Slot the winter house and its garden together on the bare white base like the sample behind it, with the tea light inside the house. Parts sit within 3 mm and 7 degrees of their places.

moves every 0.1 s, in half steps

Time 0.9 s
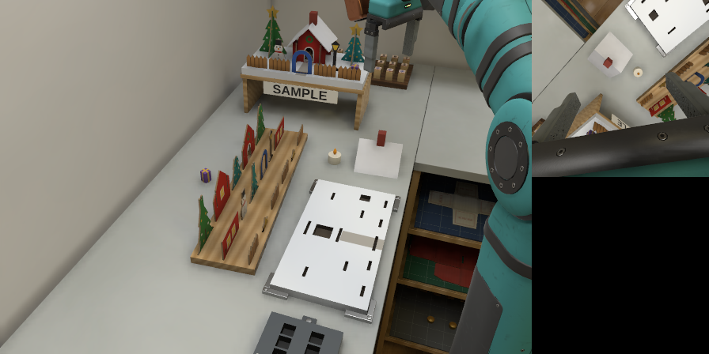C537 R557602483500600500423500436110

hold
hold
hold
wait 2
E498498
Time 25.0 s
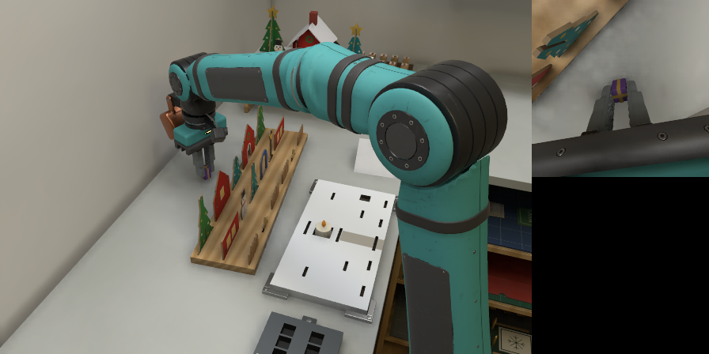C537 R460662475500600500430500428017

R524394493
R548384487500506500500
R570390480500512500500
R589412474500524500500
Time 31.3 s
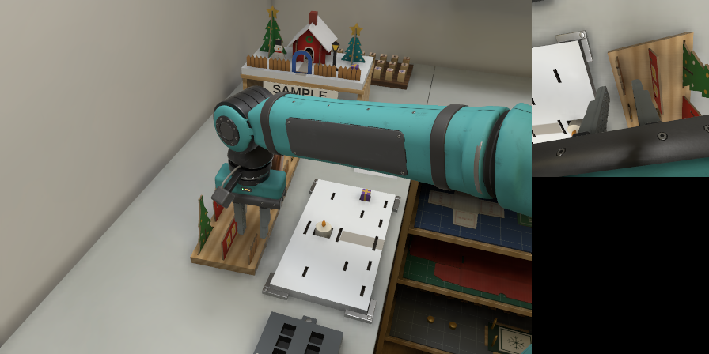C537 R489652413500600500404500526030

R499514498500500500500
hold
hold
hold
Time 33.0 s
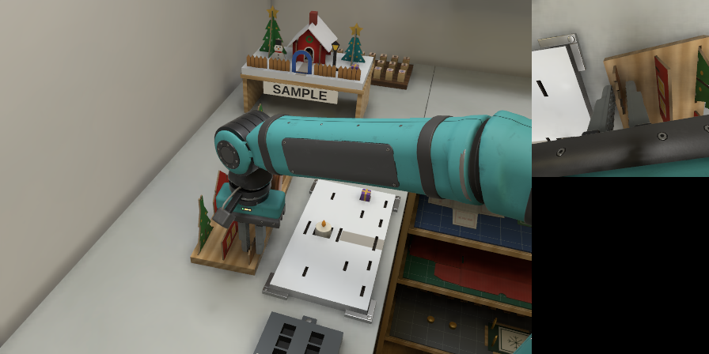C537 R489662413500600500404500526005

hold
hold
R502486499
R502466499
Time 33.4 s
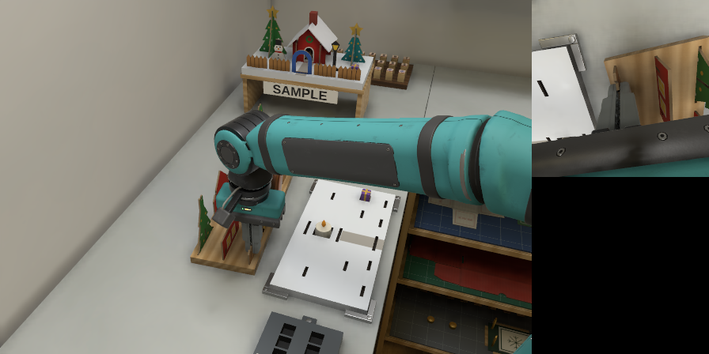C537 R489662413501600500404501526002

R513446494
R535434482
R566438467500502500500
R595450453500506500500
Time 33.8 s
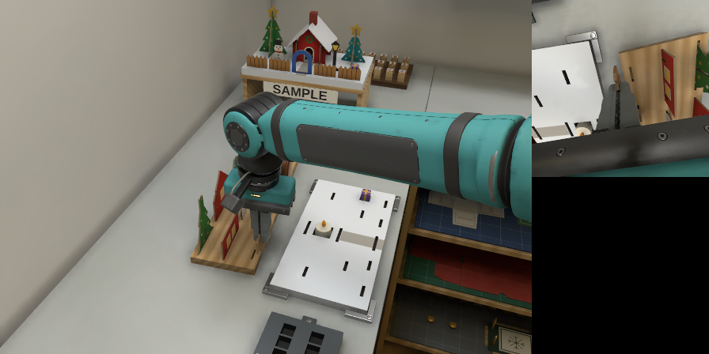C537 R494652410500600500404500527002

R617464443500508500500
R628478437500508500500
R631488436500508500500
R633496436
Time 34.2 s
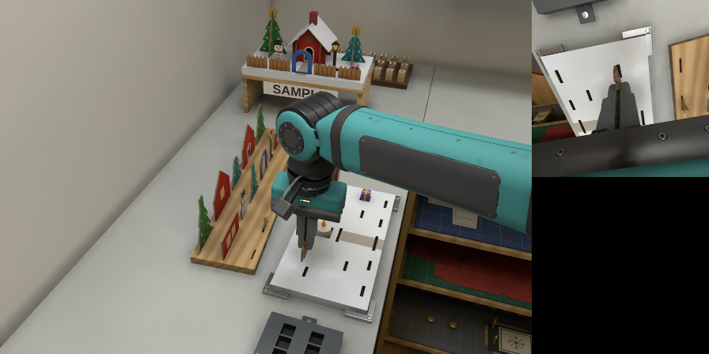C537 R514649400499600500405499531002

R629508437499506498500
R623520440501506497500
R599534449
R567544466
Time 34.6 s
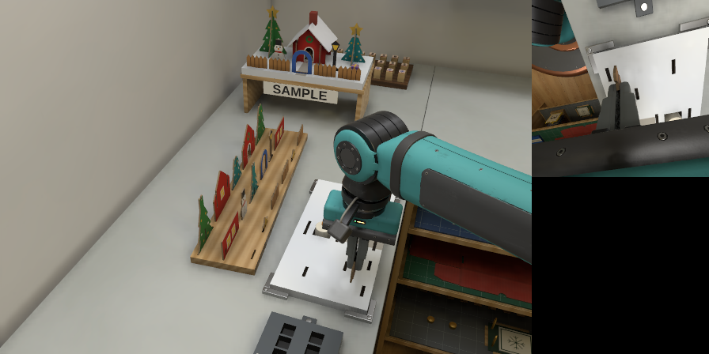C537 R533652391500600500406499534002

R536542483
hold
hold
hold
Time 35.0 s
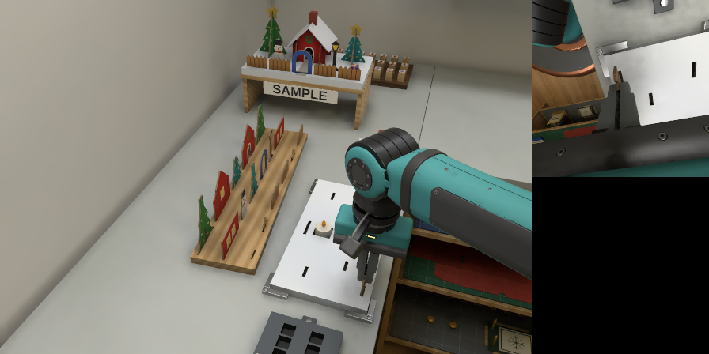C537 R536657390500600500406500534002

R500500500
hold
hold
hold
hold
R499500503
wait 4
R499506498
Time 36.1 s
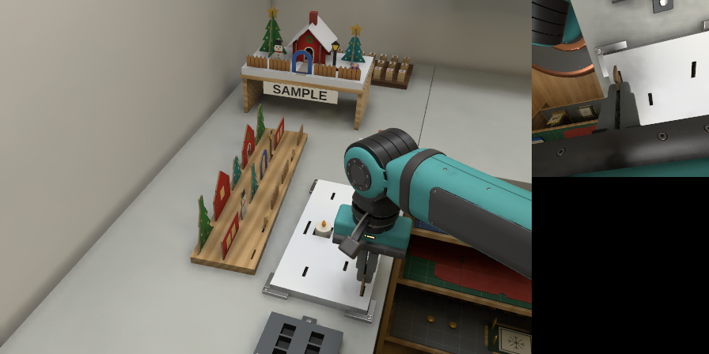C537 R536657390500600500406500534002

R499512498
R499518498
R500520500
R500520500
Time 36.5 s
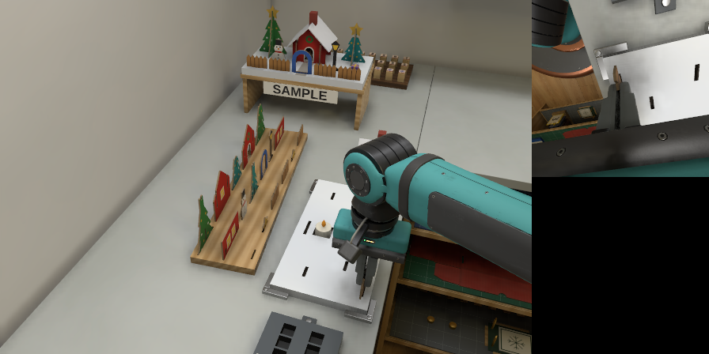C537 R536659390500600500406500534002

R500520500
R500514500
hold
hold
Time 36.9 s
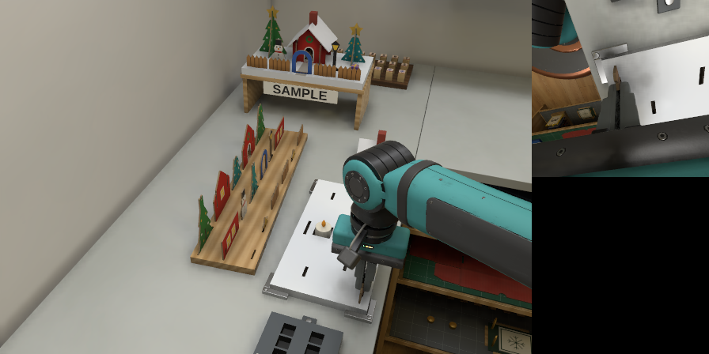C537 R536662390500600500406500534002

hold
R500500500500500500524
hold
hold
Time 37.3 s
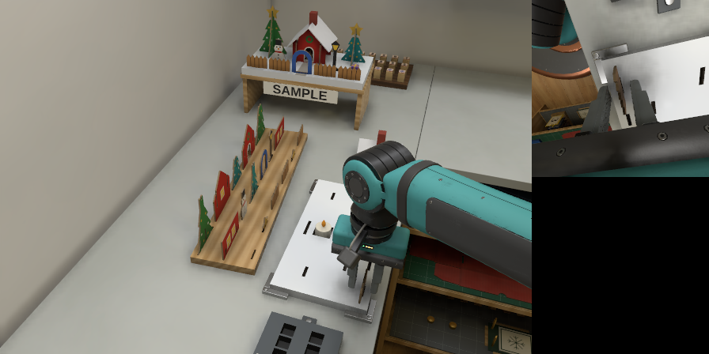C537 R536662390500600500406500534026

hold
R502488499
R502468499
R498436505
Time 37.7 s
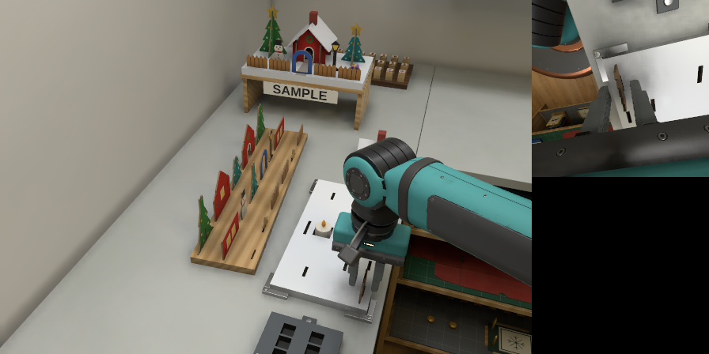C537 R536660390500600500406500534026

R492408513
R479398535
R462410565500498500500
R444440593
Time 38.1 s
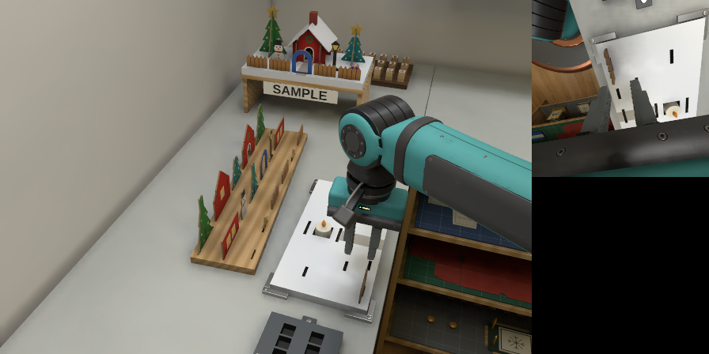C537 R532645396500600501406500534026

R433470614498496501500
R425494624498494501500
R424504628500494500500
R424506630500494500500
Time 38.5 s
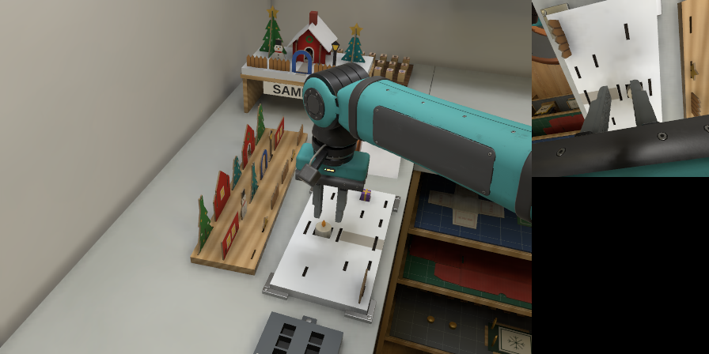C537 R520643416500600500405500531026

R423506629
R424508628501494502500
R425508627
R429516621503494501500
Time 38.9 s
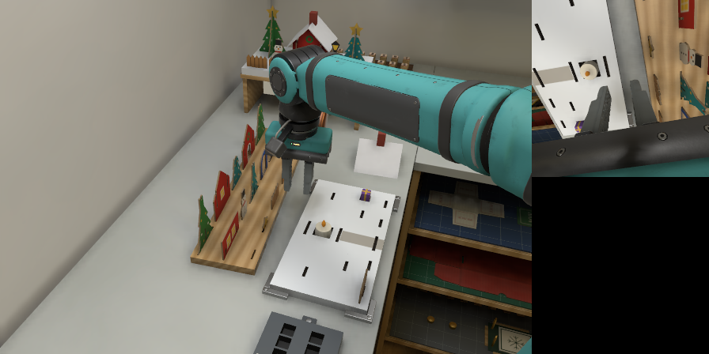C537 R510644434500600499404500529026

R432530614
R445544591502496499500
R465552560
R483544530
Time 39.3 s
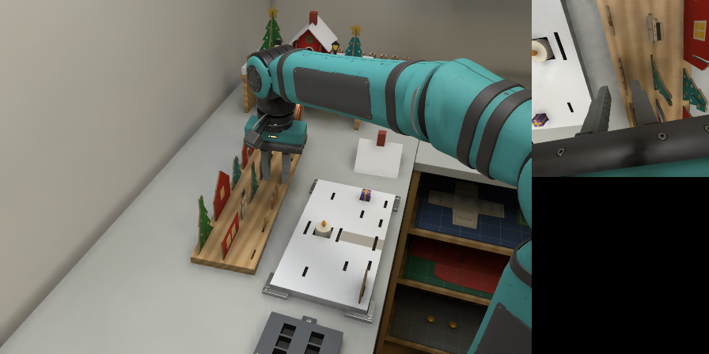C537 R500651451501600500404501526026

hold
R498510501
R499502498
hold
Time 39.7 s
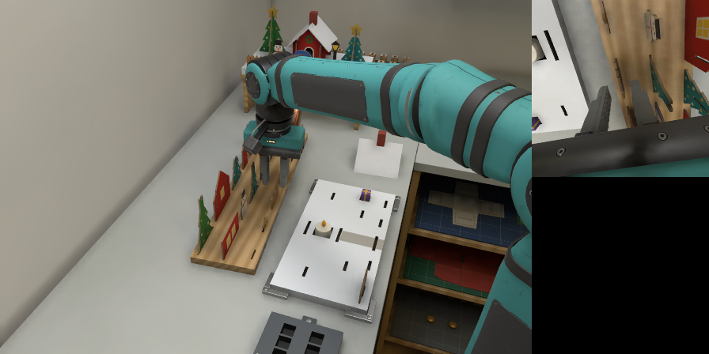C537 R499654451500600500404500526026

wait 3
R501498498
hold
hold
R501508498
R501520498
R501532498
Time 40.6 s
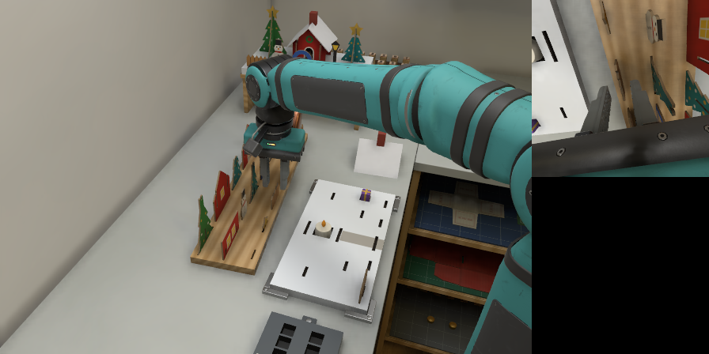C537 R499655451500600500404500526026

R501538498
R501534498
R501528498
R501518498
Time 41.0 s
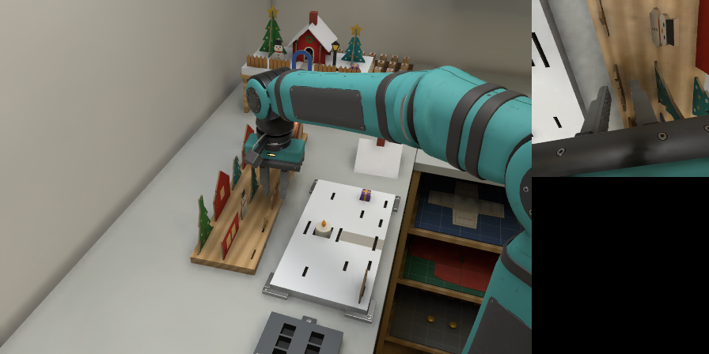C537 R499661451500600500404500526026

hold
hold
hold
hold
R500496500500500500474
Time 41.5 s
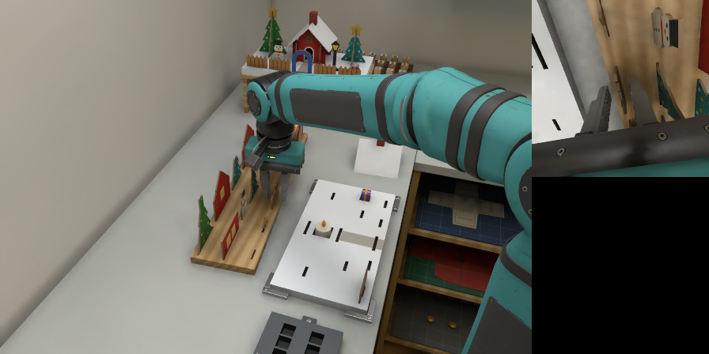C537 R499662451500600500404500526025

hold
hold
hold
R501486498
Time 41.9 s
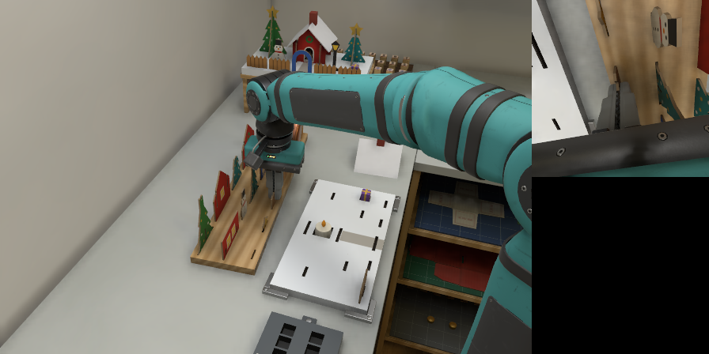C537 R499662451500600500404500526002

R501466498
R509442489
R526424472
R548422448500502500500
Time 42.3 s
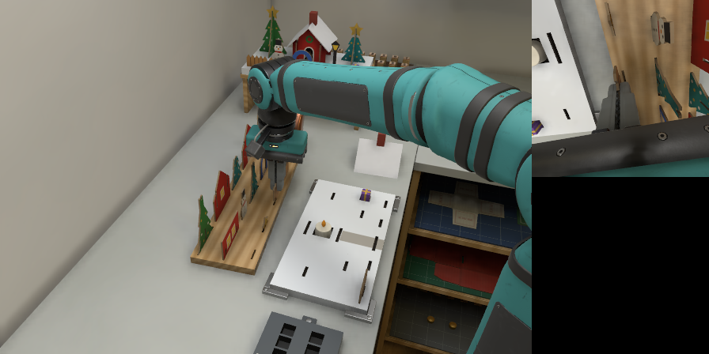C537 R501654449500600500404500526002

R570432421500504500500
R585450402500506500500
R592466393500506500500
R597480390500506500500
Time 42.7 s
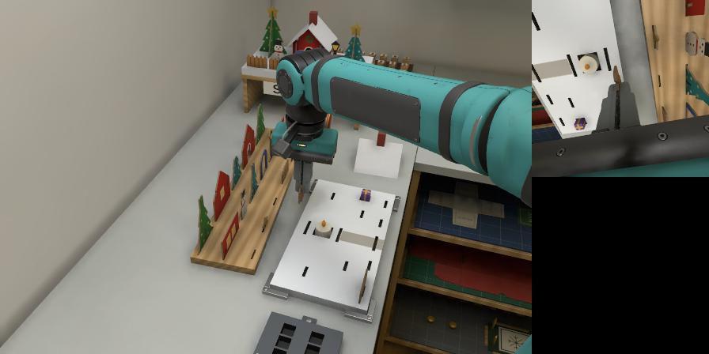C537 R514646434500600501404500529002

R599490391500506500500
R600498389499506498500
R599506389499506498500
R595520393499506498500
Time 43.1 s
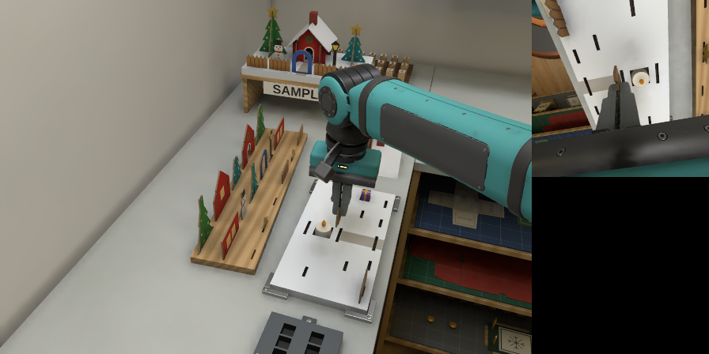C537 R530646417500600501405500533002

R587540401
R570554422500504500500
R546560450
R523548475
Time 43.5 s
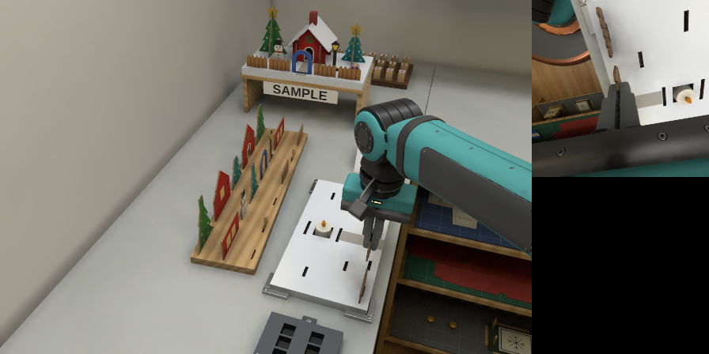C537 R541654405500600501406499535002

R508530493
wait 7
R500500500
hold
hold
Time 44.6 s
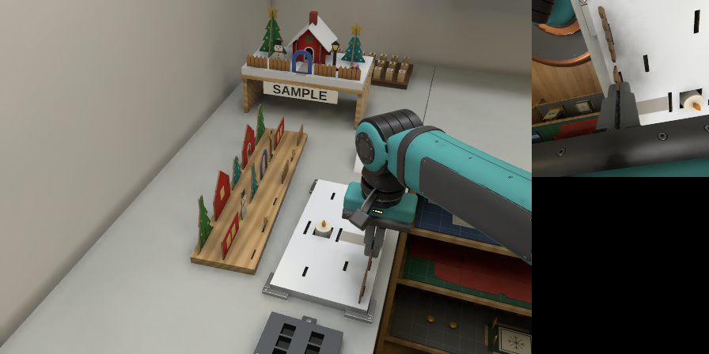C537 R541657404500600501406500535002

R500504500
R500512500
R500518500
R500520500
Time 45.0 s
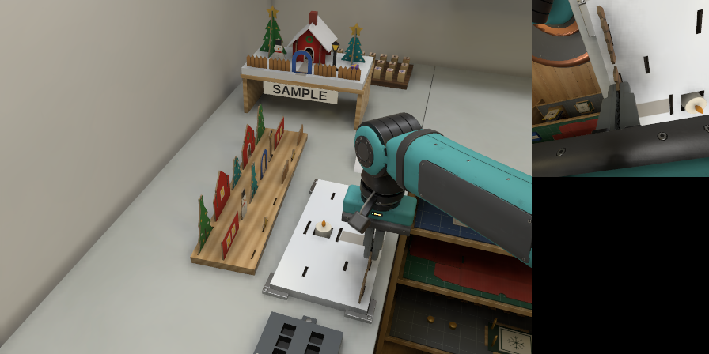C537 R541658404500600501406500535002

R500520500
R500518500
R500514500
hold
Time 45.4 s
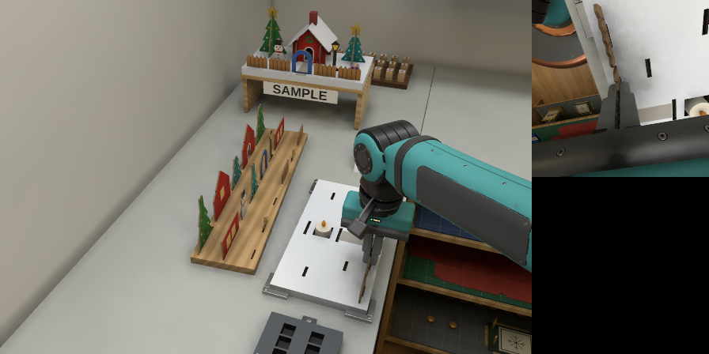C537 R541662405500600500406500535002

hold
hold
R502500499500500500524
hold
hold
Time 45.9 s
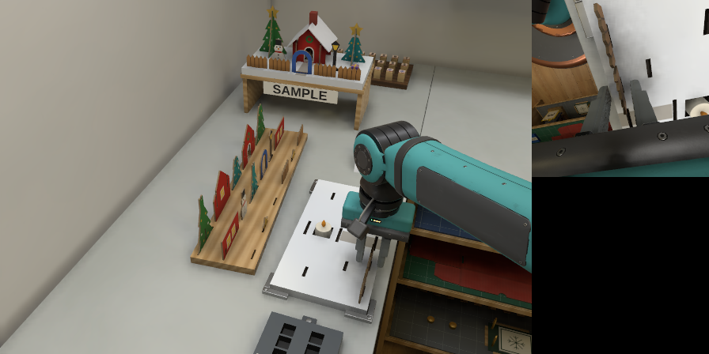C537 R541662404500600500406500535026

hold
hold
R500484500
R500462500
R498432505
